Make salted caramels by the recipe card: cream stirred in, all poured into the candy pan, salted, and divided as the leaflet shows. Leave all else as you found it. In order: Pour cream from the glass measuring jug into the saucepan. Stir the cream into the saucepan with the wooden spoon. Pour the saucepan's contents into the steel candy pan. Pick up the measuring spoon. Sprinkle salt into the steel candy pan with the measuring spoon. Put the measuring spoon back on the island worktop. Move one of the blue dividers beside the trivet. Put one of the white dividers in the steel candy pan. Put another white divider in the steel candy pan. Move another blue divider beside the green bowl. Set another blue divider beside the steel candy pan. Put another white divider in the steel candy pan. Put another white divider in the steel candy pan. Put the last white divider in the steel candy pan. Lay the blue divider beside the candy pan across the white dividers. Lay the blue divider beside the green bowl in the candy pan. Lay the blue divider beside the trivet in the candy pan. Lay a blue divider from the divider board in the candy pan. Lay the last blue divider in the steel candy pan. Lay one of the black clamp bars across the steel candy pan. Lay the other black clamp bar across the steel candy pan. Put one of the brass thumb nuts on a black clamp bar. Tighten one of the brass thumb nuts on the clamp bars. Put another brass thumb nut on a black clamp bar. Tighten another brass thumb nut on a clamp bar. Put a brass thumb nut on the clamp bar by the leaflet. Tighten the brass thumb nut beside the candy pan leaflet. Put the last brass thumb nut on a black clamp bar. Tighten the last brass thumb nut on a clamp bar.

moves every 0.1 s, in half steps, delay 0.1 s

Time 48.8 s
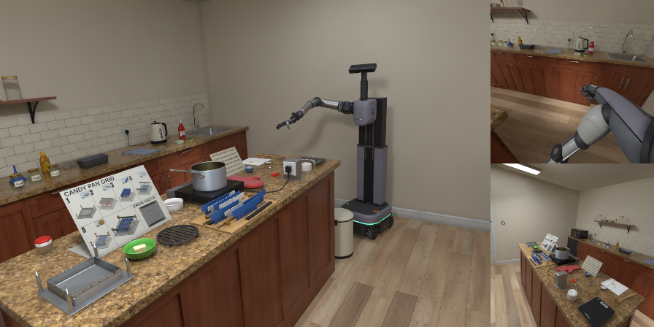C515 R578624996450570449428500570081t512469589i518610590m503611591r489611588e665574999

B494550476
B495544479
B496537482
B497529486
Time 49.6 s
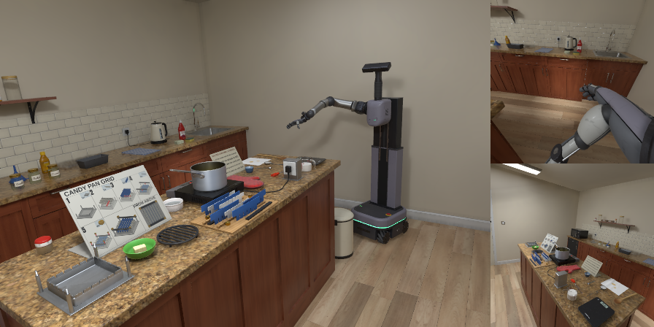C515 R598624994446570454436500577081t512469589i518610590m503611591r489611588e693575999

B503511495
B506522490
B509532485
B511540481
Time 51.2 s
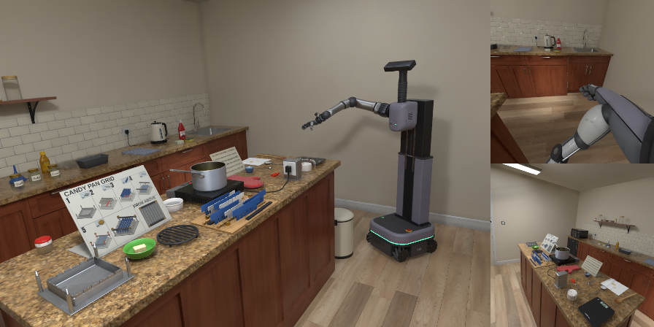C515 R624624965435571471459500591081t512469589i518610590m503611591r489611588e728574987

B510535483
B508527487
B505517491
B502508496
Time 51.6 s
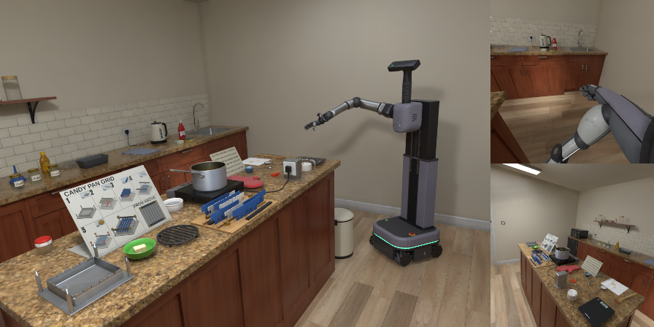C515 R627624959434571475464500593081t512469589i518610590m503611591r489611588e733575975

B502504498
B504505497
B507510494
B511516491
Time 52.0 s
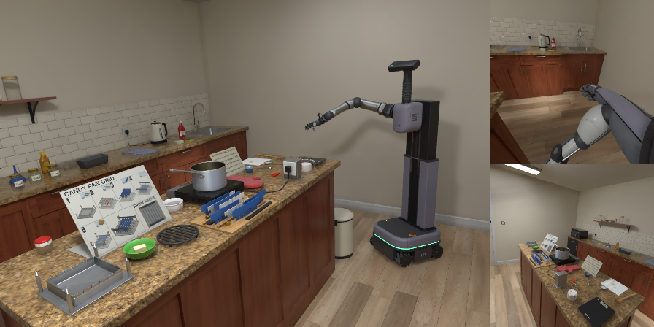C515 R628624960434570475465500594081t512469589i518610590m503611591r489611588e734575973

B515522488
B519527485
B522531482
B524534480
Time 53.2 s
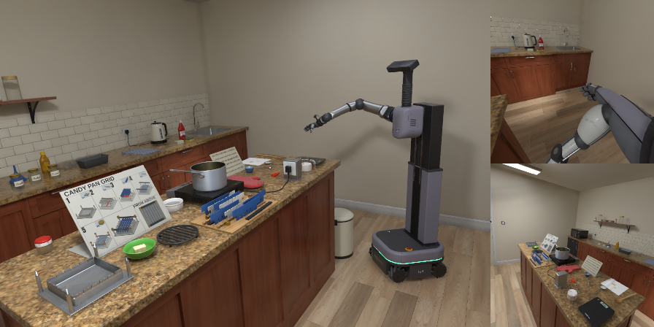C515 R619624939430570489484500599081t512469589i518610590m503611591r489611588e726574933

B543558466
B543558465
B543559465
B543559466
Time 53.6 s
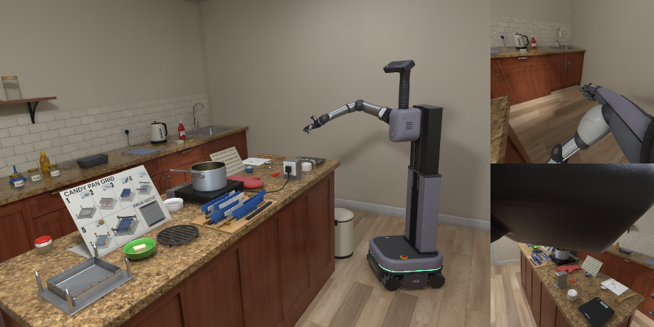C515 R613624929429570496494500600081t512469589i518610590m503611591r489611588e720574912

B543559466
B542558467
B541556467
B540554468
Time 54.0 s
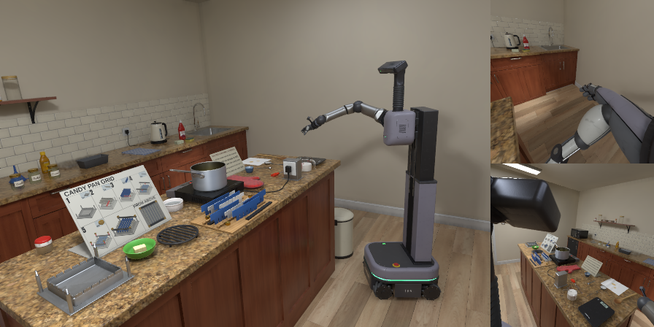C515 R606624920429571503505500600081t512469589i518610590m503611591r489611588e710574892

B538552470
B536550471
B534547473
B532544475
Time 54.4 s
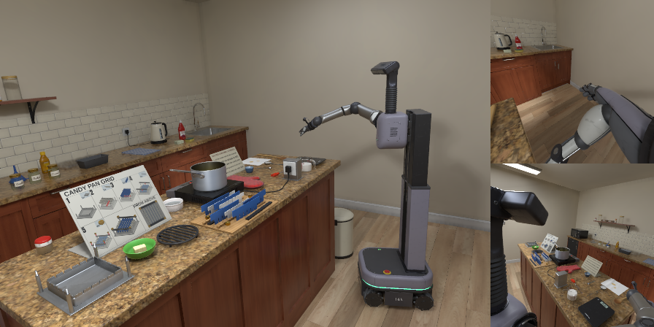C515 R599624913430571510514500599081t512469589i518610590m503611591r489611588e700574875

B529540477
B526536479
B522532482
B519528484
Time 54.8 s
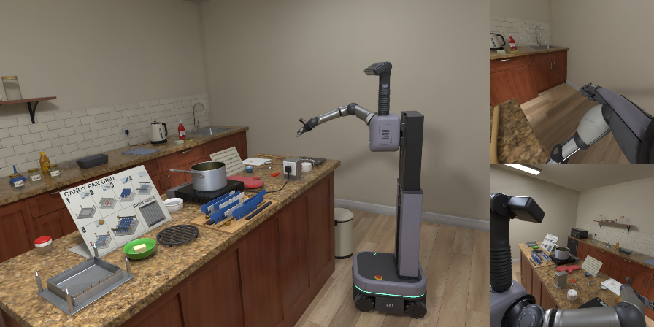C515 R594624908431571515520500598081t512469589i518610590m503611591r489611588e692575863

B516523487
B513518489
B509513492
B506508495
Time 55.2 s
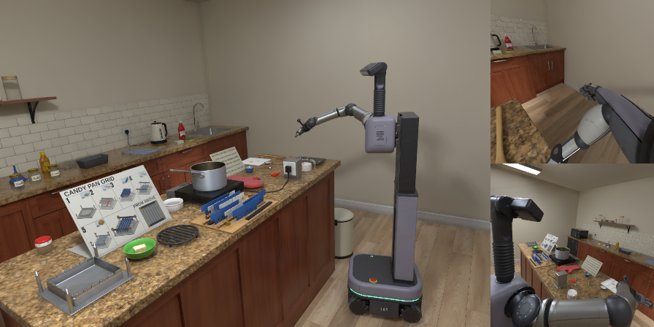C515 R591624905431571517524500597081t512469589i518610590m503611591r489611588e686575856

hold
B500504499
B499509496
B500515493
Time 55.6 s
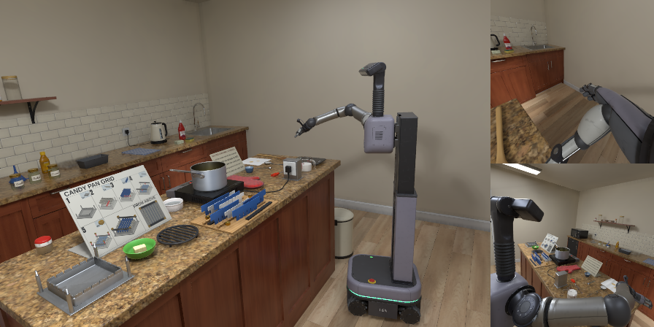C515 R591624905431571518525500597081t512469589i518610590m503611591r489611588e685574854

B500521490
B499528487
B499534484
B500539481
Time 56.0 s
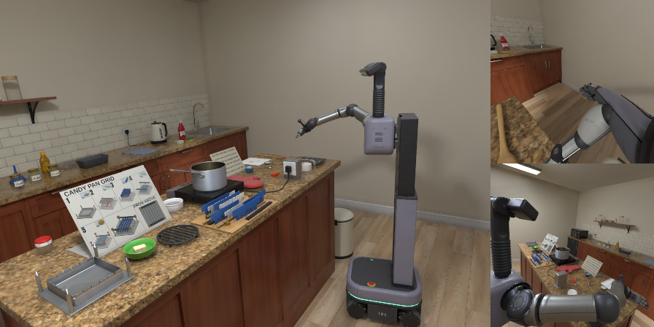C515 R593624898432571520528500596081t512469589i518610590m503611591r489611588e685574846

B500544479
B499549477
B499553474
B500557472
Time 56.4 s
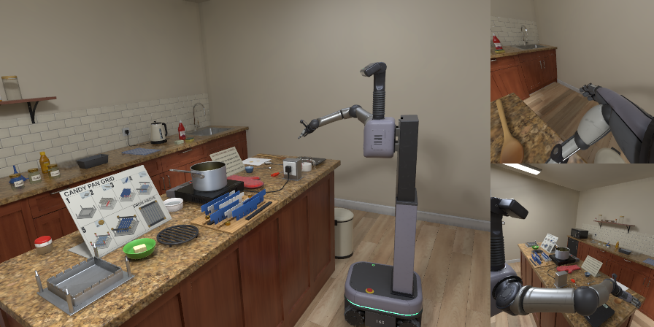C515 R596624887433571524534500594081t512469589i518610590m503611591r489611588e686574830

B500561470
B500565469
B500568468
B500570467
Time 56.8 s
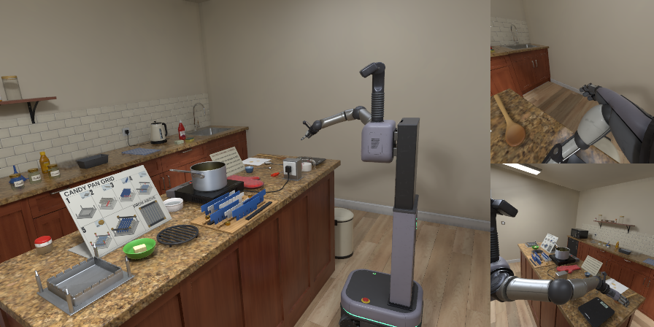C515 R601624870436570530543500590081t512469589i518610590m503611591r489611588e684574806

B500571466
B500572465
B500573465
B501574465
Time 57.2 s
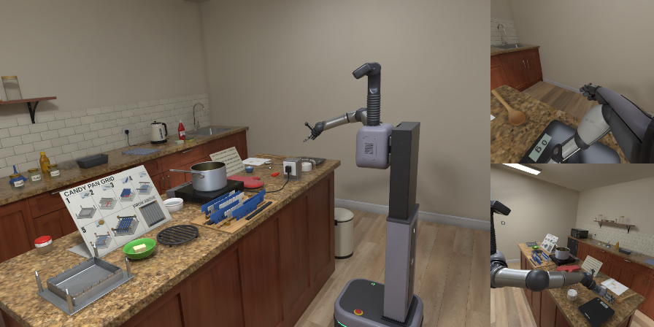C515 R604624851439570537552500585081t512469589i518610590m503611591r489611588e680574779

B501573465
B500572465
B500570466
B500568467
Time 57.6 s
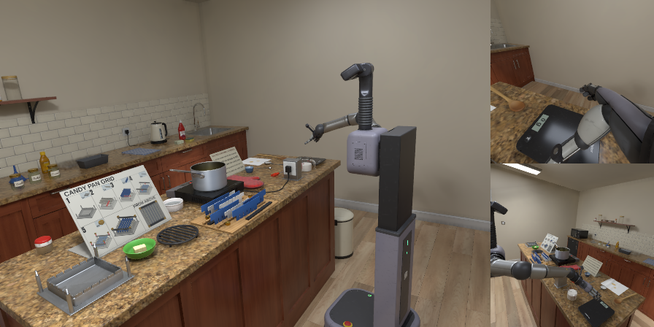C515 R604624831444570543561500579081t512469589i518610590m503611591r489611588e672574752

B500566468
B500563470
B500559472
B499555473
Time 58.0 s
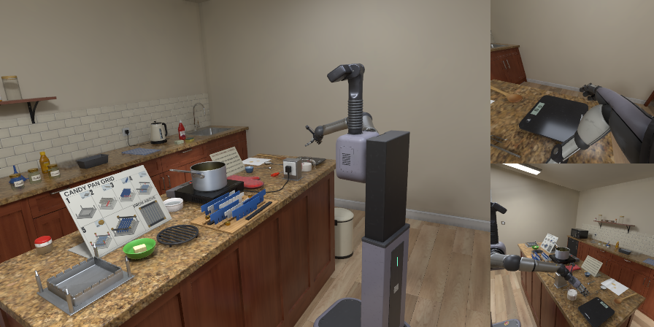C515 R603624814448570548568500573081t512469589i518610590m503611591r489611588e663574727

B499551475
B500546478
B500541481
B500535483
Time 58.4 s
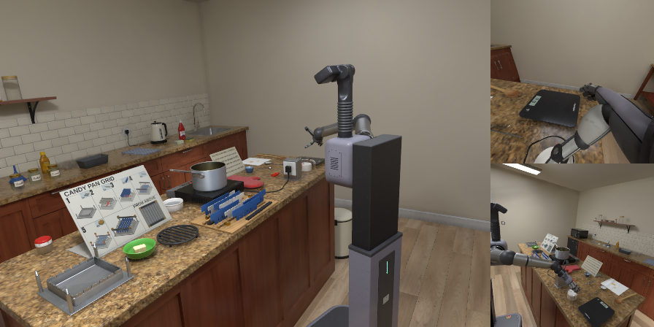C515 R601624801452570552573500568081t512469589i518610590m503611591r489611588e655575709

B499529486
B499524489
B500518491
B500511494
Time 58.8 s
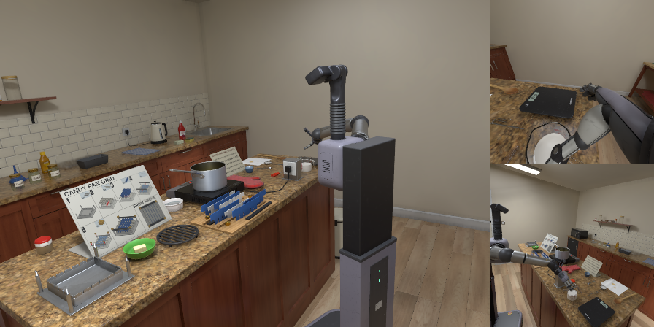C515 R599624793454570554576500565081t512469589i518610590m503611591r489611588e649575699

B500505498
hold
hold
hold
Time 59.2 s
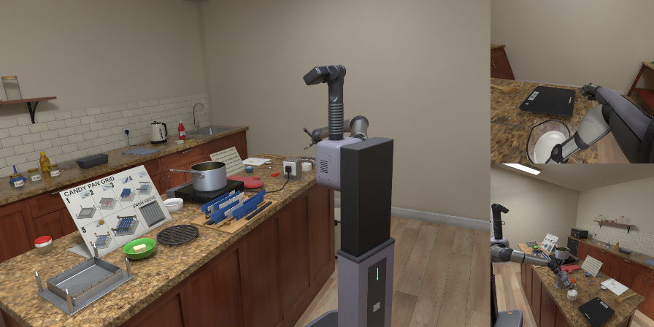C515 R599624793454571554576500565081t512469589i518610590m503611591r489611588e647575697

hold
R487528489500502500500t500501502i500497502m500497502r500497502
R479558486500504500500t500504504i500495504m500494504r500495504
R473578487t500504504i500495504m500495504r500495504
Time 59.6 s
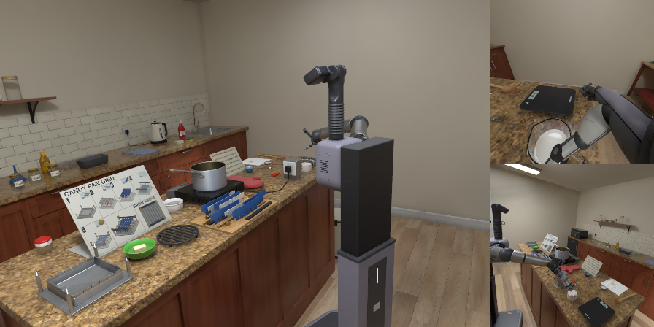C515 R598627792455570554577500564081t512470590i518608591m503609592r489609589e647575697

R470572497500504500500t500504503i500496504m500495504r500496504
R471558507i500495504m500495504r500496504
R474544515t500502501i500495503r500496503
R478536522t500502502
